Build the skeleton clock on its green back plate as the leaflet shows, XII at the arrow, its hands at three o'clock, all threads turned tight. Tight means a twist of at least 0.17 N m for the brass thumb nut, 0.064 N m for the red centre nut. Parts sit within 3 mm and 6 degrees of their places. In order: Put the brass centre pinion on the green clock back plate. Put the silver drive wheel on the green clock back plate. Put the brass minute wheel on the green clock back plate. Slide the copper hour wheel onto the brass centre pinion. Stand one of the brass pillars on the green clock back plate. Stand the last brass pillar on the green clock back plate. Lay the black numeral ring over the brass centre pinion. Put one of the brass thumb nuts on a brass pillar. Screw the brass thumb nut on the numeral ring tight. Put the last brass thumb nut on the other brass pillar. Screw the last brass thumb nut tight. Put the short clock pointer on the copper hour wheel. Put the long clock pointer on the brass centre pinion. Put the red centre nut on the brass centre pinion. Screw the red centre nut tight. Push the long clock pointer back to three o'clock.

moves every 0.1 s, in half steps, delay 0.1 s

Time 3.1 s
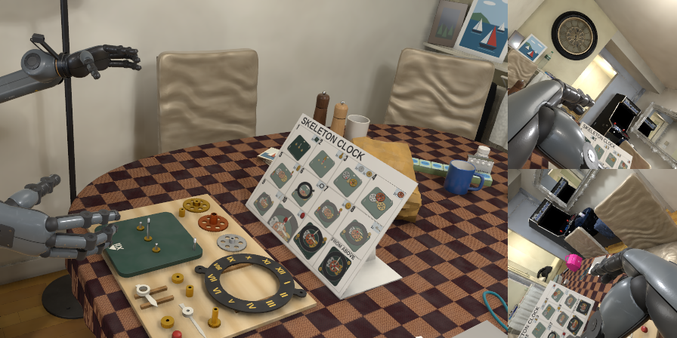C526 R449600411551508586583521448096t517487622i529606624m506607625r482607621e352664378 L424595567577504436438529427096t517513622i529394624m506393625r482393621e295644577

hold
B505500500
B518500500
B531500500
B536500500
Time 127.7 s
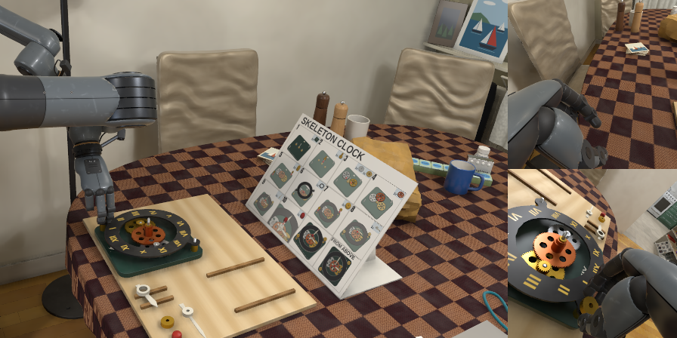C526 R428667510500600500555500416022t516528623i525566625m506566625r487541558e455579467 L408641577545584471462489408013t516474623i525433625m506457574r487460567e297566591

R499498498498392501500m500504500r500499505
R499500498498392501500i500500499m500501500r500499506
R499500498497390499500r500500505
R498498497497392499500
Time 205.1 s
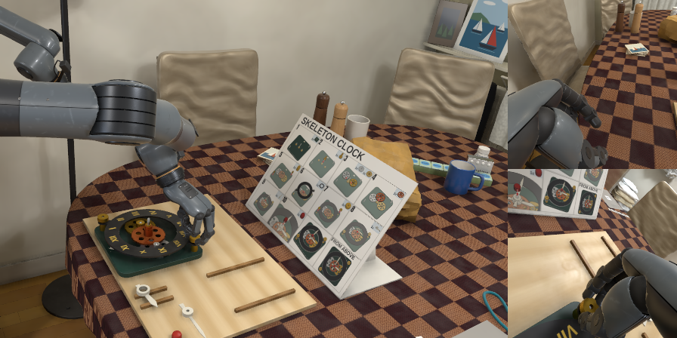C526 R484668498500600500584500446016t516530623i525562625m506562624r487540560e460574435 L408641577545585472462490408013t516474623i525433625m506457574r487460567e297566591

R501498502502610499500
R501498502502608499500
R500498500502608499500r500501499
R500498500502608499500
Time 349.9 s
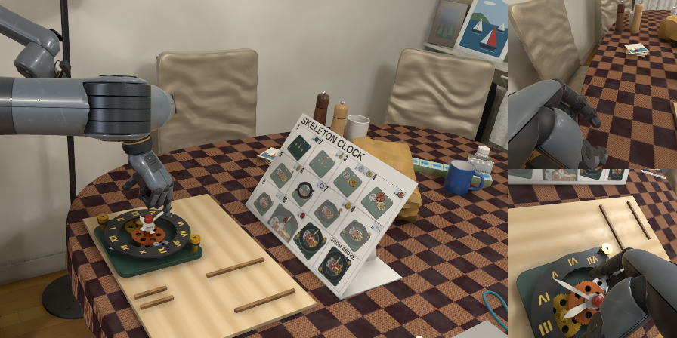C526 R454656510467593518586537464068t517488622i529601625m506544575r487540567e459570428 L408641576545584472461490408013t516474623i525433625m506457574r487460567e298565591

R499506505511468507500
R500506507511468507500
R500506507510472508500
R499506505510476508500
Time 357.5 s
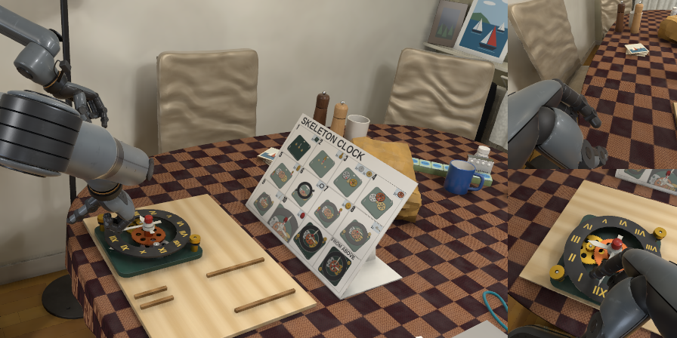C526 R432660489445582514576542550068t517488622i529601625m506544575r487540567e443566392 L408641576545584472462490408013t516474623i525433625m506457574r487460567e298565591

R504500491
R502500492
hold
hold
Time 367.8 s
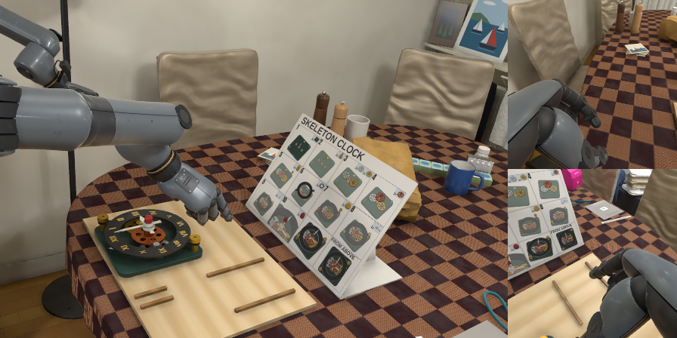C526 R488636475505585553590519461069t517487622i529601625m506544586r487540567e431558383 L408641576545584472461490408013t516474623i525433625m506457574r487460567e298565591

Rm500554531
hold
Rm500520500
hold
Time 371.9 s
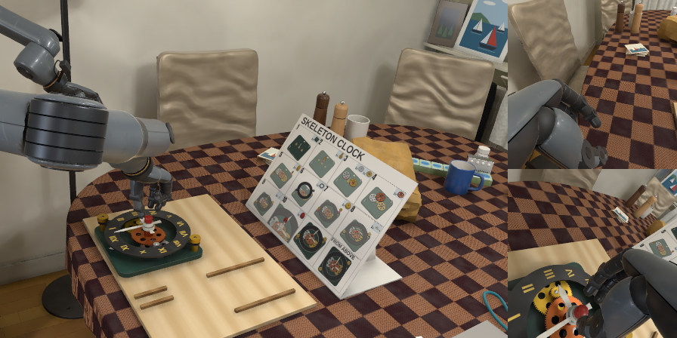C526 R456656504499600501545500589028t517525623i526569625m506569625r487540567e450569401 L408641576545584472461490408013t516474623i525433625m506457574r487460567e298565591

R499522498
R500518500
R502510499
R502504499
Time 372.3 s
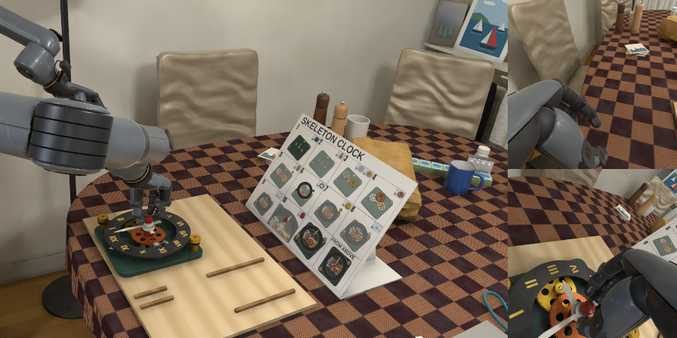C526 R456660503498600501545500589028t517525623i526569625m506569625r487540567e451571403 L408641576545584472461490408013t516474623i525433625m506457574r487460567e298565591

hold
hold
R498500501499500498500t500502500i500496500m500497500
R498500501498500497500t500505500i499494500m500494500
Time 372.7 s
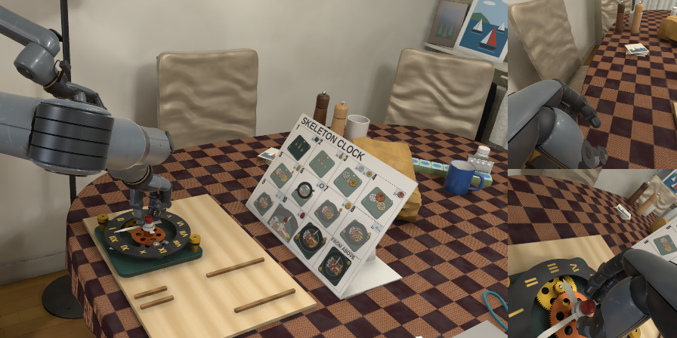C526 R456661503498600501545500589028t517525623i526569625m506569625r487540567e451571403 L408641576545584472461490408013t516474623i525433625m506457574r487460567e298565591

Ri499494500
Ri499494500m500494500
R500500500500502500500t500503501i499494500m500494500
Rt500503501i499494500m500494500
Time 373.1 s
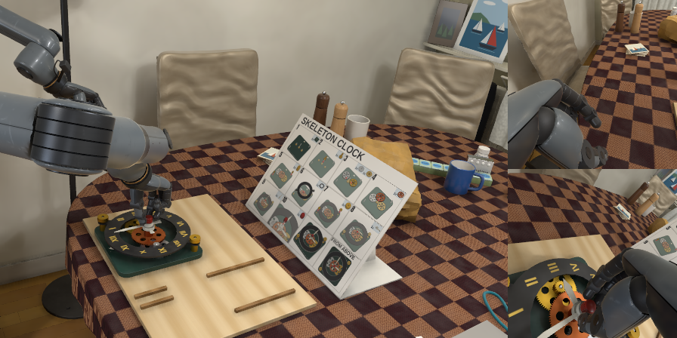C526 R456661503500600500545500589017t517529623i525562625m506563625r487540567e451571403 L408641576545584472461490408013t516474623i525433625m506457574r487460567e298565591

Rt500504500i500499499m500494499
R499500498500502500500t500507499m500499499
R499500498500504500500t501509498i499493498m500496498r500500499
R497500499500512500500t502519493i499487496m500490495r500500497
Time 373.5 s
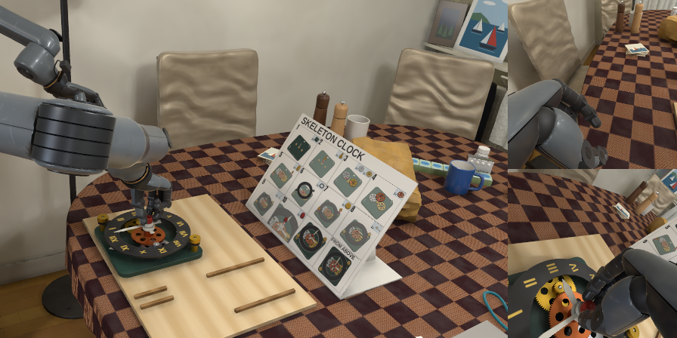C526 R456661504500600500546500589012t517532624i525560625m506559625r487540567e451571403 L408641577545584472462490408013t516474623i525433625m506457574r487460567e298565591

R498500501500542500500t503524491i499483495m500486494e508520509
R498500501500576500500t503526489i499483494m500485493r500500497
R498498501502596499500t505529487i499482493m500484492r500500497
R500498500501604497500t507532485i499482492m500482490r500500497e533538580
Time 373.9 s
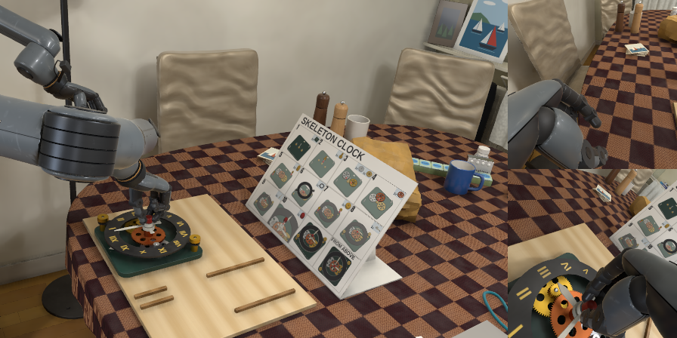C526 R456661504499600500571501571008t514534623i524557625m506559625r487540564e453575406 L408641576545585472462490408013t516474623i525433625m506457574r487460567e298565591

R502498499501608497500t511532485i499484493r500500497
R501498497501606497500i499486494r500500497
R500498496499572498500t514532486i499488495m500479489
R499498494499530498500t514531486r500501497
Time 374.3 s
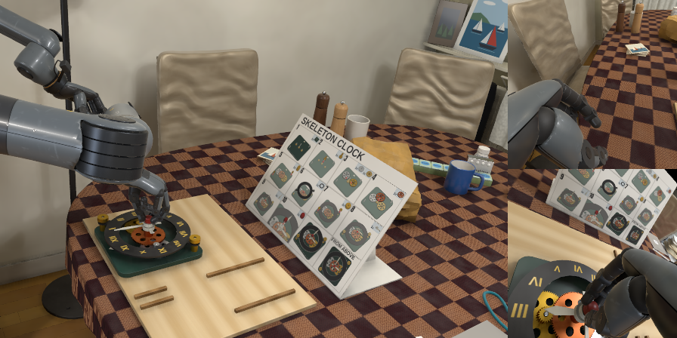C526 R456661504499600501600501501006t510535623i524554624m506561625r487540560e459584423 L408641577545584472462490408013t516474623i525433625m506457574r487460567e298565591

L500498496
hold
Rt501527487i499490495m500476487r500501499
Rt497522489i499487494m500480491
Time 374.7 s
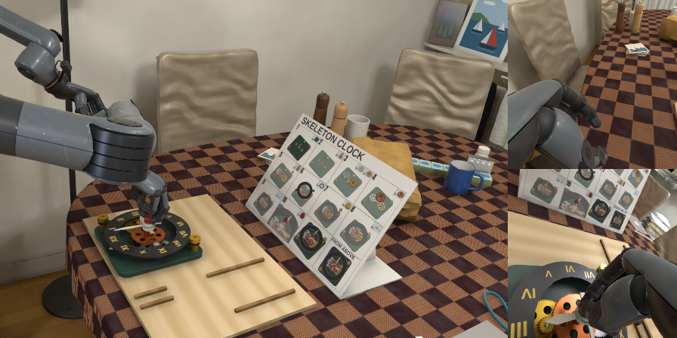C526 R456661505501600501599500488000t524544620i524551623m506560625r487541557e460586427 L408641577545584471462490408013t516474623i525433625m506457574r487460567e298565591

Rt496517491m500482491r500501499
Rt496514493i499486494m500485492r500501500
Rt495499500i500496498m500495496r500499504
Rt493482504i501510500m500507498r500498508 L496496498
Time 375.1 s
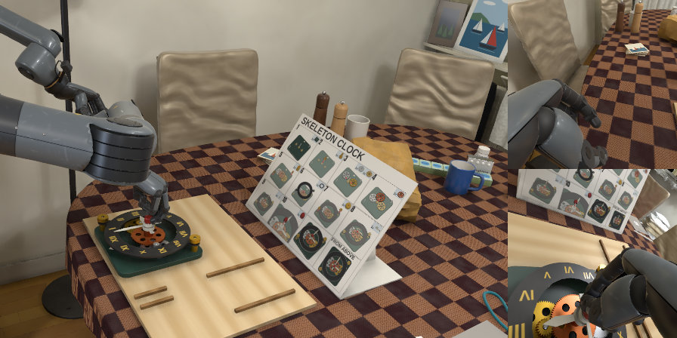C526 R457661505501600501599499488000t525548619i524556625m506558625r486542557e460586427 L409641577545585471462490408013t516474623i525433625m506457574r487460567e298565591

Rt492476505i501514500m500511499r500500507
Rt491475505i501509499m500511500r500500506
R493502492t490476504m500506501r500499503
Rt495490501i500501500r500499502
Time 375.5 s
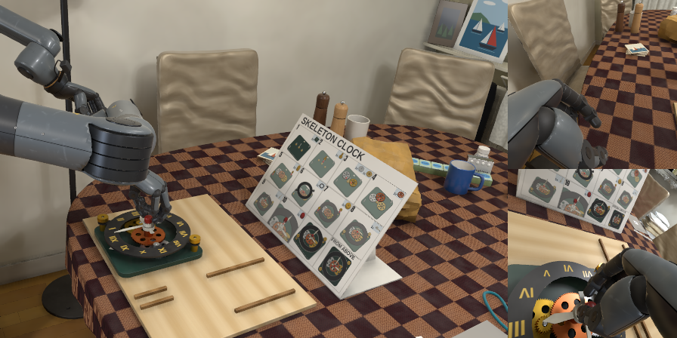C526 R456661504500600500599500487021t520531623i525568625m506568624r487541565e460586426 L408641577545584471461490408013t516474623i525433625m506457574r487460567e298565591

Rt499499500m500499500
Rt501503500
L498500501
hold
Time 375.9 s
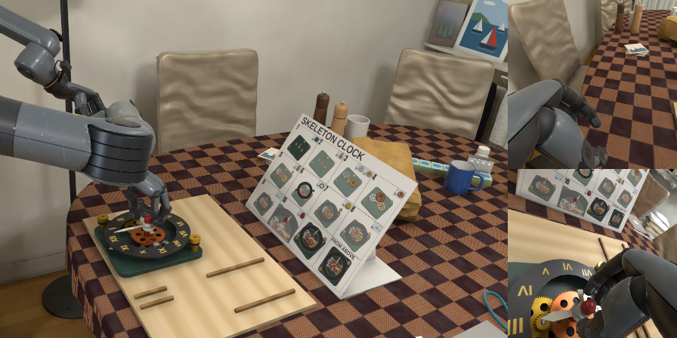C526 R456661504500600500599500488030t516523624i526569625m506569625r487540567e459586426 L408641576545585471461490408013t516474623i525433625m506457574r487460567e298565591

hold
L502500499
hold
hold
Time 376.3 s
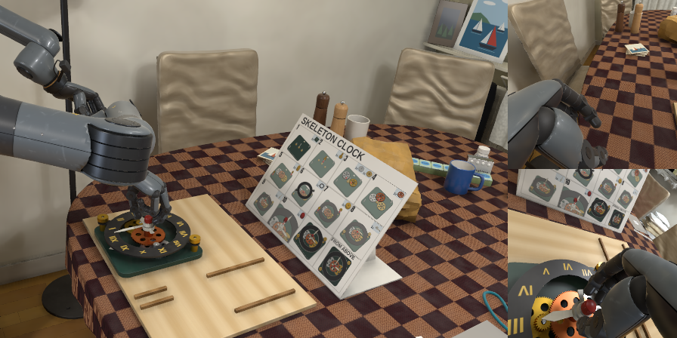C526 R456661504500600500599500488028t516524624i526569625m506569624r487540567e460586426 L408641576545584472461490408013t516474623i525433625m506457574r487460567e298565591

R500494500t500495500i500505500m500506500
R500486500t500489500i501511500m500511500
R500474500t500484500i501515500m500516500
R501466497
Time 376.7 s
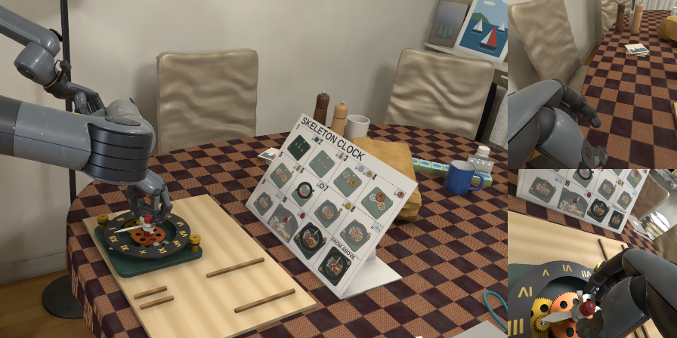C526 R456660504500600500599500488038t516520624i526574625m506574625r487540567e460585426 L408641577545584472462490408013t516474623i525433625m506457574r487460567e298565591

R507460491503502501500
R515456486508504502500
R529458474515508503500
R541464460520512502500
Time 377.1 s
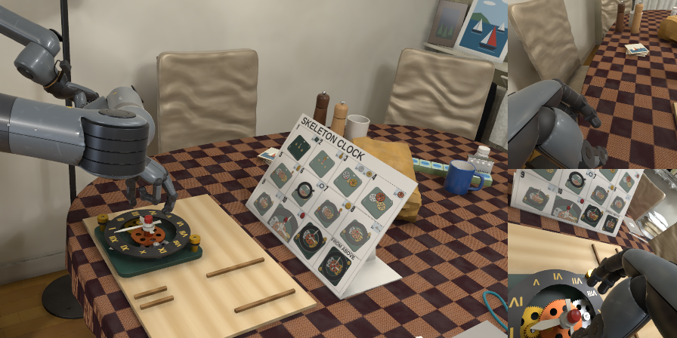C526 R458651502500600503599501487061t516508624i527585625m506586624r487540567e459580422 L408641577545584471461490408013t516474623i525433625m506457574r487460567e298565591

R551470449524514502500
R557474443529516502500
R557476443530518503500
R559474442530518503500
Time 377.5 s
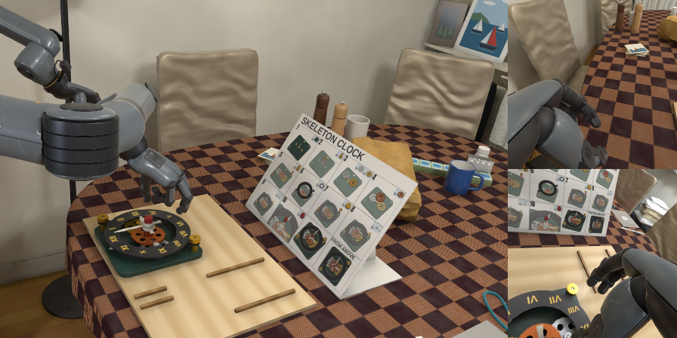C526 R468644493500598521597505477061t516508624i527585625m506586624r487540567e451572403 L408641576545584471461490408013t516474623i525433625m506457574r487460567e298565591

R557474443529516502500
R556476446529516502500
R552478451527516503500
R544482456522514501500
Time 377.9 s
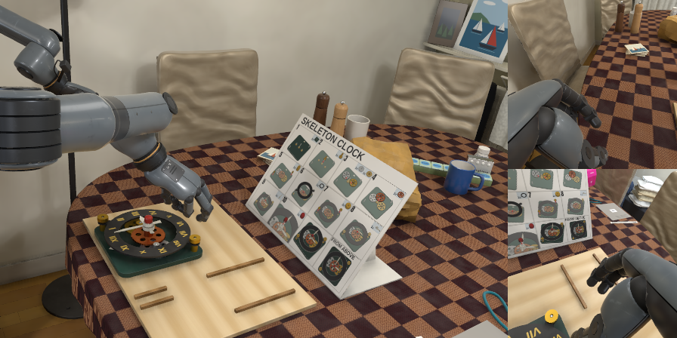C526 R480639482502591541593513467061t516508624i527585625m506586624r487540567e438563388 L408641576545584471461490408013t516474623i525433625m506457574r487460567e298565591

R530488468514508501500
R519492482510504501500
hold
hold
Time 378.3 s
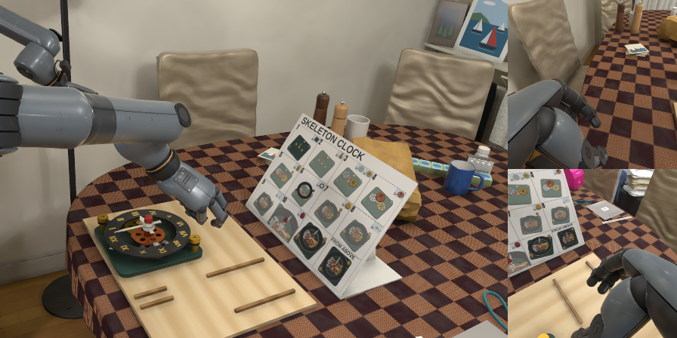C526 R488636475504585552591519462061t516508624i527585625m506586624r487540567e431558384 L408641576545584472461490408013t516474623i525433625m506457574r487460567e298565591

R500500500
R500500500
hold
hold
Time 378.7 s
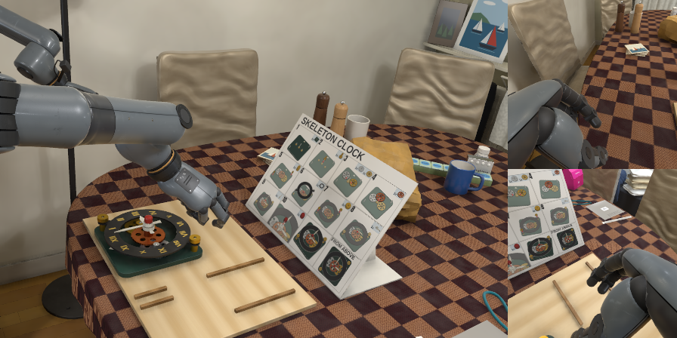C526 R488636475504585553591519462061t516508624i527585625m506586624r487540567e431558383 L408641576545584472462490408013t516474623i525433625m506457574r487460567e298565591

hold
hold
hold
hold
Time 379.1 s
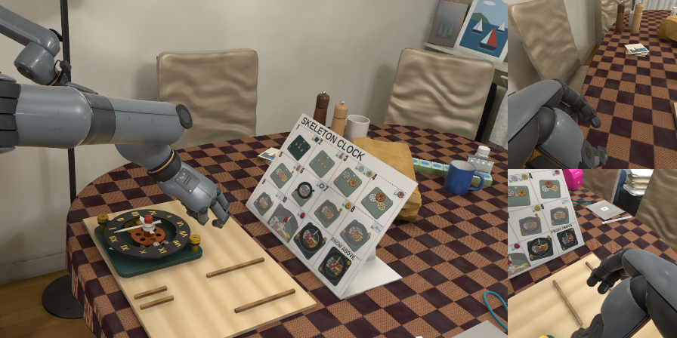C526 R488636475504585552591519462061t516508624i527585625m506586624r487540567e431558384 L408641576545584472461490408013t516474623i525433625m506457574r487460567e298565591

done
